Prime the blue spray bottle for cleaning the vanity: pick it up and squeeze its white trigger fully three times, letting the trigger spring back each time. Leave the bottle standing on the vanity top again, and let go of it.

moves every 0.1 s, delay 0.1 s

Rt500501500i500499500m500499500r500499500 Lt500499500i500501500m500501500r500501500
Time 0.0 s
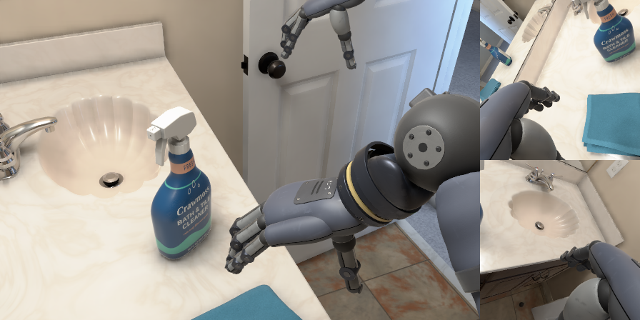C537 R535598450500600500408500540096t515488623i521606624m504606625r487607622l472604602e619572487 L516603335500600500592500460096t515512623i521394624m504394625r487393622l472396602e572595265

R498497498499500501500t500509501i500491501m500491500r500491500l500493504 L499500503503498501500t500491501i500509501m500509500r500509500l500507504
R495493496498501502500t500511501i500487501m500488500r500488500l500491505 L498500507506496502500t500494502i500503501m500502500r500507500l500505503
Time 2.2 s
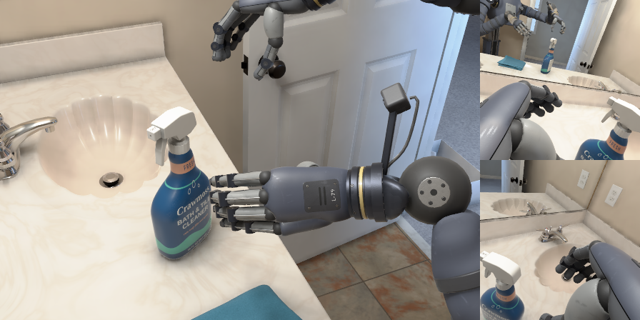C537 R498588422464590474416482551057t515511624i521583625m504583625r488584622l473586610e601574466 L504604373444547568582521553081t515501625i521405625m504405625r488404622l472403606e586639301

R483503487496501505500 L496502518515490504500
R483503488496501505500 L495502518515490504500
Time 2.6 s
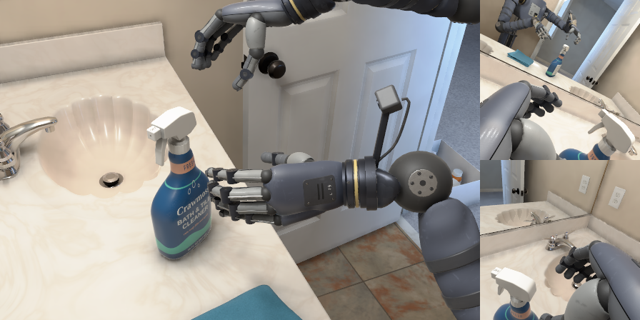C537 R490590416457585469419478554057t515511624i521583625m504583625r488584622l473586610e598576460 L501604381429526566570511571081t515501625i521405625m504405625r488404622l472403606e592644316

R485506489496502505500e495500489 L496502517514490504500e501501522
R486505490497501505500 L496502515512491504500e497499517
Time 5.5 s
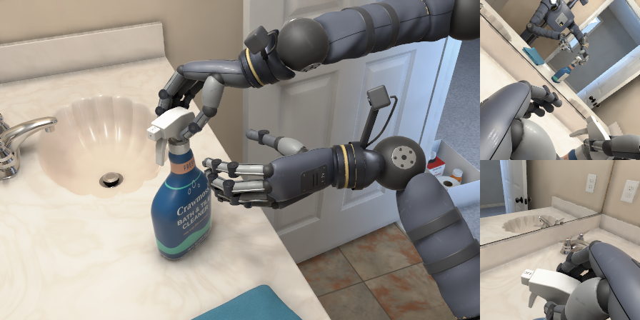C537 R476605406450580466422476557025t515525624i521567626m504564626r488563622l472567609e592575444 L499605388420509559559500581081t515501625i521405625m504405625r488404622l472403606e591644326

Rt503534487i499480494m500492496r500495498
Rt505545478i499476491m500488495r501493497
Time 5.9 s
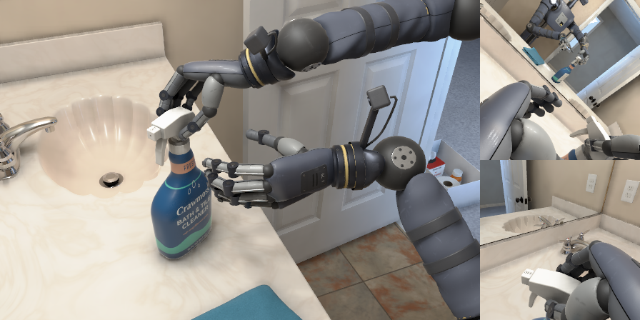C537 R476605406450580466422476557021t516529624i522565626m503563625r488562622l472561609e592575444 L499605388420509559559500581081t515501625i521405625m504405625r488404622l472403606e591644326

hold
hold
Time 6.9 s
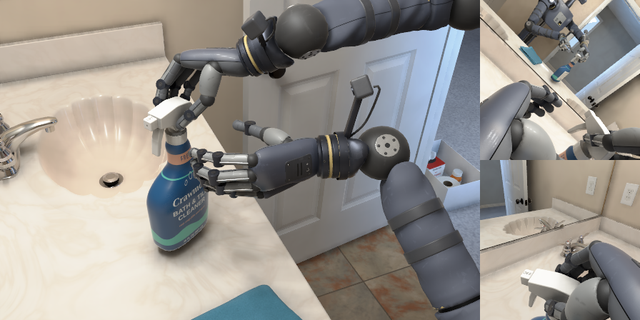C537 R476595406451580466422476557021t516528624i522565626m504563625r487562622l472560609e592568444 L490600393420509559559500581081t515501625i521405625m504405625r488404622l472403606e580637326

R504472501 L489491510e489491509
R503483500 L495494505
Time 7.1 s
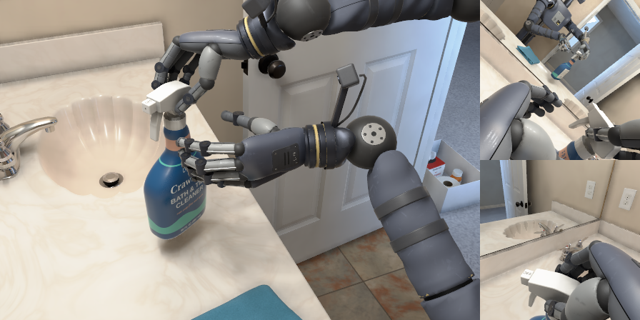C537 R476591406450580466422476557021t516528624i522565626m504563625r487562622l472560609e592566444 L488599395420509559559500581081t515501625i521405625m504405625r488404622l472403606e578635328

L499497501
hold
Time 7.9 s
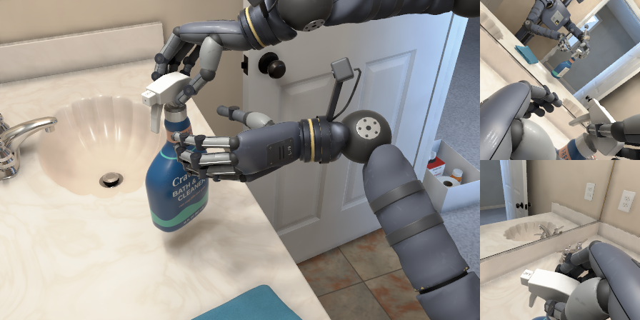C537 R476590406450580466422476557021t516528624i522565626m504563625r487562622l472560609e592565444 L488599396420509559559500581081t515501625i521405625m504405625r488404622l472403606e577635329

hold
L502499499
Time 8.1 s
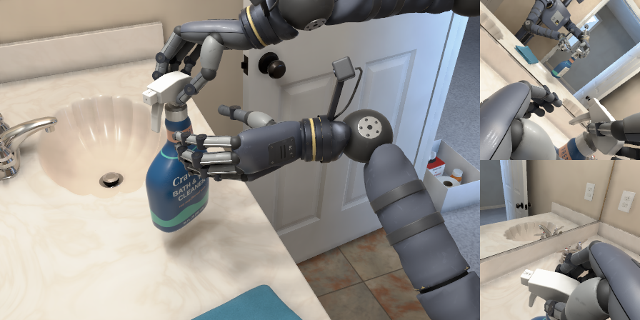C537 R476590406450580466422476557021t516528624i522565626m504563625r487562622l472560609e592565444 L488599395420509559559500581081t515501625i521405625m504405625r488404622l472403606e577635329

hold
L499499501t500499500i500501500m500501500r500501500l500501501
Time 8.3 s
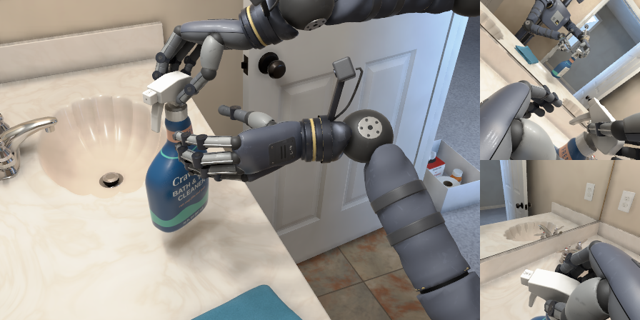C537 R476590406450580466422476557021t516528624i522565626m504563625r487562622l472560609e592565444 L488599395420509559559500581081t515501625i521405625m504405625r488404622l472403606e577635328

L491500505501500501500t500495500i500503500m500502500
Rt504543478i498474489r501493497 L484501510501501501500t500499500i500501500m500501500
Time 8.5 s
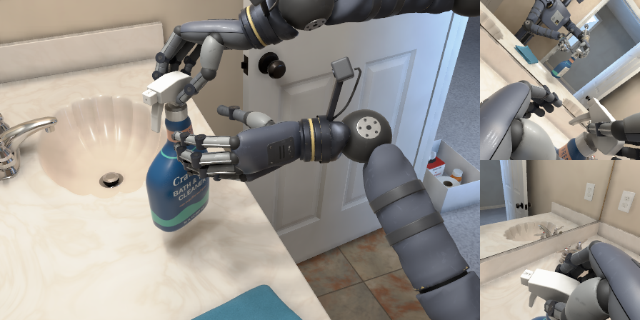C537 R476590406450580466422476557021t516528624i522565626m504563625r487562622l472560609e592565444 L486599396420508559559500581079t515500625i521406625m504405625r488405622l472404607e577634330

L479502514501501501500t500501500
L480501515501501502500i500499500
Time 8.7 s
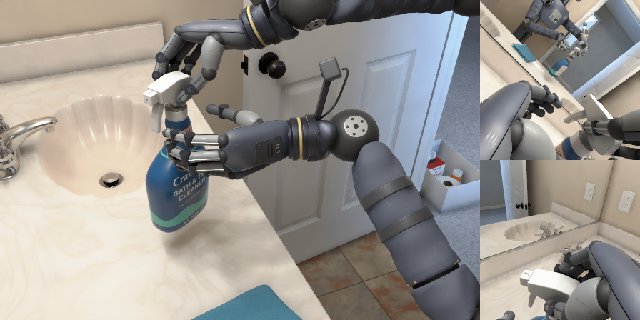C537 R476590406451580466421476557021t515527624i530562625m504563625r488563622l472560609e592565444 L480600400420507560560499580079t515500625i521406625m504406625r488405622l472406607e575633332

L486501513e491491510
L492500509
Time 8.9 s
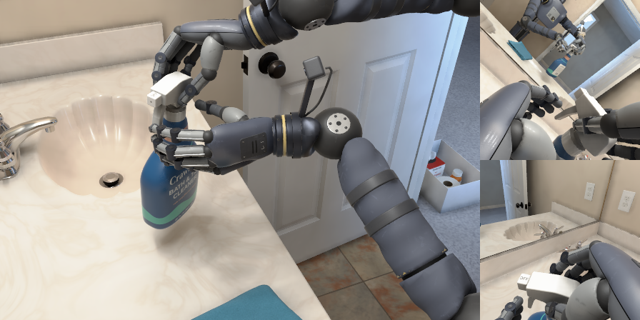C537 R476590406451580466422476557020t513526624i530561625m505563625r488564622l472560609e592565444 L478600402420506560560500580079t515500625i521406625m504406625r488405622l472406607e573631335

R503496500500500501500 L498499504
Rt508545478i490477489m500490496
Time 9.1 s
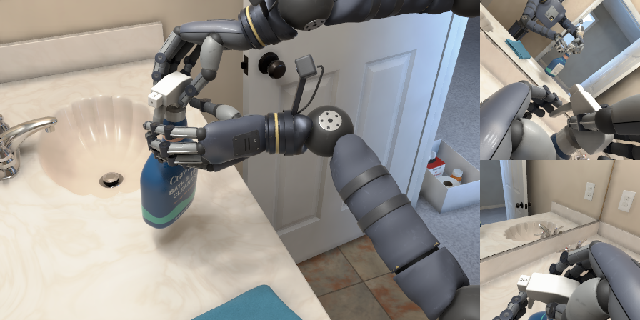C537 R476590406451580465422476557020t513526624i530561625m505563625r488564622l472560609e592565445 L477600404420506560560500580080t515501625i521406625m504406625r488405622l472406607e572630336

R502496500
Rt510545477 Lt500495500i500506500m500506500r500506500l500506502
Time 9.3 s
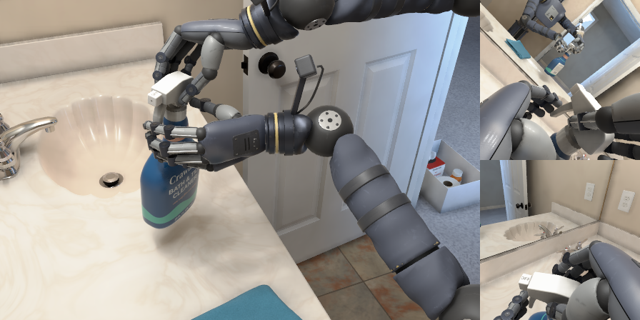C537 R476590406450579465422476557021t513527624i515563625m504562625r488559620l472560609e592565445 L477600404420506560560500580079t515500625i521406625m504406625r488405622l472406607e572630336

Ri504479492r501495499l501498499 L501499500t500489500i500512500m500512500r500512500l500512502
Li500512500m500512500r500512500l500513501
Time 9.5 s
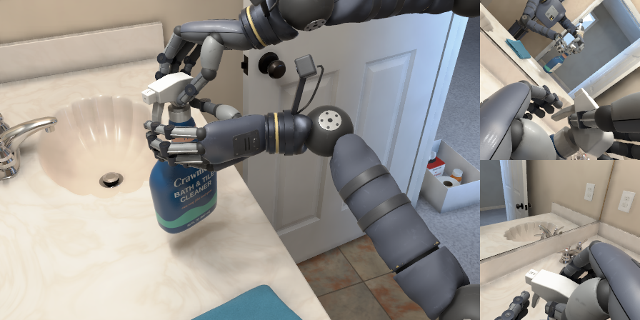C537 R476590406450580465422476557020t517528624i516565625m504562625r488557620l472560609e592565445 L477600404420506560560500580069t515496625i521412625m504411625r488411622l472412610e572630336

Rt505544477i504475490r500499500 L502498500t500490500i500512500r500512500l500509499
Lt500491500i500498500m500498500r500512500l500509499
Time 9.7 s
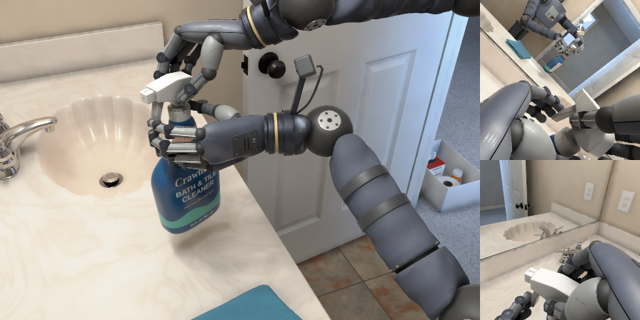C537 R476590406450580466422476557021t516528624i519565626m504562625r488559621l473558609e592565445 L476600403420506560560500580060t515491625i521416626m504415625r488418622l472420609e572630336

Lt500491500i500505500m500503500r500502500l500498500
Lt502474496i499515499m500508499
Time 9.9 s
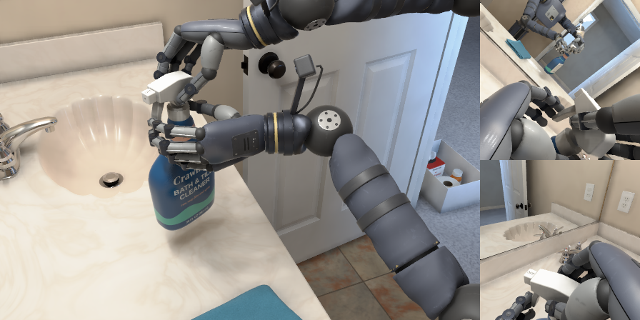C537 R476590406450580466422476557021t515528624i518565626m504563625r488560621l473558609e592565445 L477600404420506560560500580060t515488625i521414626m504412625r488424622l472424609e572630336

Lt504460489i499527496m500516497
Lt504458487i499527495m500516497
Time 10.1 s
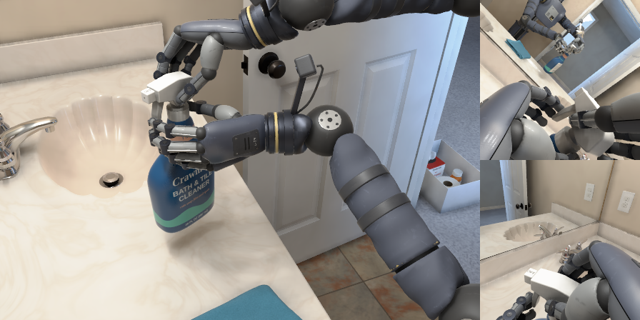C537 R476590405450579465422476557020t516528624i518565626m504563625r488559621l473558609e592565444 L477600404421506560560500580045t515481624i521420626m504422624r488421622l472419609e572630336

Lt504457484i500531493m500516497r500502500l500502500
Lt505459484i499532492m500515497r500509500l500509500
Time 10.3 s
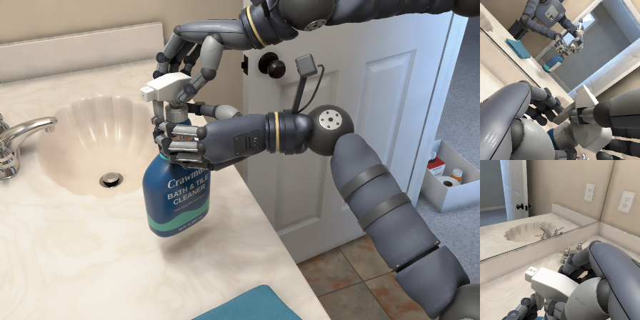C537 R476590405450579465422476557020t517528624i518566626m504563625r488559621l473558609e592565444 L477600404420506560560500580044t514480624i521420625m504422624r488421622l472419609e572630336

Rt504543478i502473489m501489495r500496499 Lt506459484
Lm501514497
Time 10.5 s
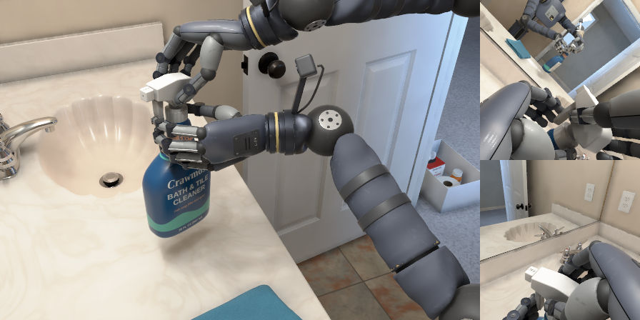C537 R476590406450579466422476557021t517528624i521565626m505562625r488559621l473558609e592565444 L477600404420506560560500580043t514481624i520421625m503424625r488428622l472427609e572630336

Lt504471491i500520496m501509498r500501500l500501500
Lt500492499i501504500m500501500r500497500l500497500
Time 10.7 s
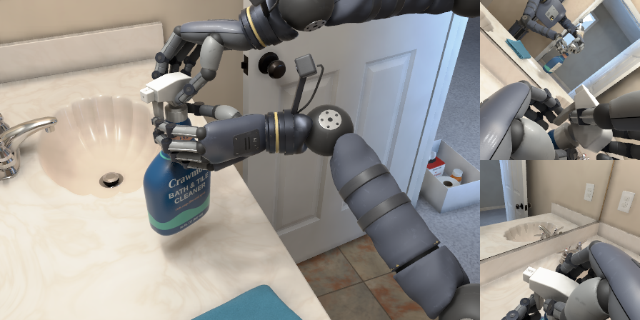C537 R476590406450579466422476558020t518528624i523565626m505562625r488559621l473558609e592565444 L477600404420506560560500580044t515481624i520421625m504424625r488429622l472427609e572630336

Lt499500500i501498500m500498500r500495500l500495500
Lt499501500i500497500m500497500r500494500l500494500
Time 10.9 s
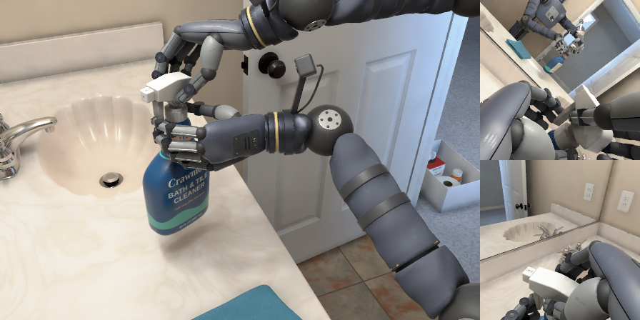C537 R476590406450580466422476558021t517528624i523565626m505562625r488559621l473558609e592565444 L476600403420506560560500580054t515486625i521417626m503417625r488425622l472424609e572630336

Lt499500499i500498500m500499499r500494500l500495500
Lt499501499i500498500m500500499r500493500l500493500
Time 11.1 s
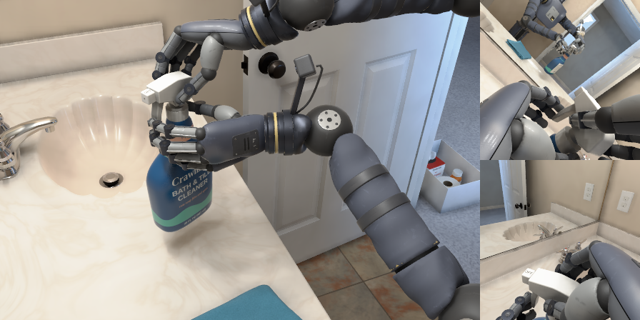C537 R476590406450580466422476558021t517528624i523565626m505562625r488559621l473558609e592565445 L476600403420506560560500580060t515489624i521415626m503414625r488422622l472420609e572630336

Lt499510499i500490500m500492500r500487500l500487499
Lt500510500i500489500m501492500
